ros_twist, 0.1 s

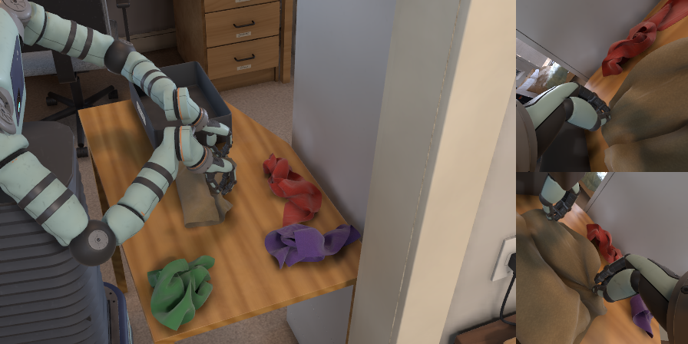R 522 -148 860, 0 1 -100, 97 22 0, 0, tips 13 36 103, 21 43 105, 4 44 104. L 547 19 840, 2 0 -100, -98 -22 -2, 0, tips 13 -37 102, 17 -48 105, 4 -46 104. Base. Camera 367 -1332 1877, 16 76 -63, 98 -20 0

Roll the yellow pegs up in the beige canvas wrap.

right_twist: {linear: {x: 0.000, y: 0.000, z: 0.000}, angular: {x: 0.00, y: 0.00, z: 0.00}}
right_gripper: {position: 0.000}
right_thumb: {thumb_x: 0.000, thumb_y: 0.000, thumb_z: 0.000}
right_index: {index_x: 0.000, index_y: 0.000, index_z: 0.000}
right_middle: {middle_x: 0.000, middle_y: 0.000, middle_z: 0.000}
left_twist: {linear: {x: -0.038, y: 0.034, z: 0.045}, angular: {x: 0.02, y: 0.08, z: -0.35}}
left_gripper: {position: 0.000}
left_thumb: {thumb_x: 0.000, thumb_y: 0.000, thumb_z: 0.000}
left_index: {index_x: 0.000, index_y: 0.000, index_z: 0.000}
left_middle: {middle_x: 0.000, middle_y: 0.000, middle_z: 0.000}
cmd_vel: {linear: {x: 0.000, y: 0.000}, angular: {z: 0.00}}
